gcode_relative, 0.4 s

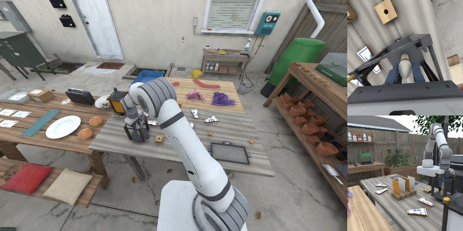R 491 445 115, 0 0 -100, -90 43 0, 32. Base. Camera 4 156 760, 69 5 -72, 7 -100 0

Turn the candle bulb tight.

G91 G1 X0.0 Y0.0 Z-0.3 A0.0 B0.0 C-17.2 S29.4
